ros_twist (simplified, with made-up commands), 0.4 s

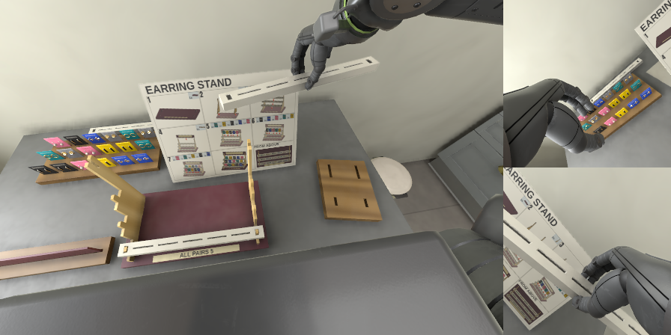R 434 -158 1079, 0 0 -100, 97 24 0, 21, tips 13 22 104, 20 56 105, 5 56 105, -8 33 49, -17 32 45. L 358 401 1096, 0 0 -100, -100 0 0, 36, tips 13 -15 104, 20 -63 105, 5 -64 105, -9 -34 55, -18 -33 50. Base. Camera 119 -9 1299, 51 -7 -86, -14 -99 0

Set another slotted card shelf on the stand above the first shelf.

right_twist: {linear: {x: 0.000, y: -0.001, z: -0.005}, angular: {x: 0.01, y: -0.01, z: 0.02}}
right_gripper: {position: 0.007}
right_thumb: {thumb_x: 0.000, thumb_y: 0.000, thumb_z: 0.000}
right_index: {index_x: 0.000, index_y: 0.000, index_z: 0.000}
right_middle: {middle_x: 0.000, middle_y: 0.000, middle_z: 0.000}
right_ring: {ring_x: 0.000, ring_y: 0.000, ring_z: 0.000}
right_little: {little_x: 0.000, little_y: 0.000, little_z: 0.000}
left_twist: {linear: {x: 0.000, y: 0.000, z: 0.000}, angular: {x: 0.00, y: 0.00, z: 0.00}}
left_gripper: {position: 0.036}
left_thumb: {thumb_x: 0.000, thumb_y: 0.000, thumb_z: 0.000}
left_index: {index_x: 0.000, index_y: 0.000, index_z: 0.000}
left_middle: {middle_x: 0.000, middle_y: 0.000, middle_z: 0.000}
left_ring: {ring_x: 0.000, ring_y: 0.000, ring_z: 0.000}
left_little: {little_x: 0.000, little_y: 0.000, little_z: 0.000}
cmd_vel: {linear: {x: 0.000, y: 0.000}, angular: {z: 0.000}}
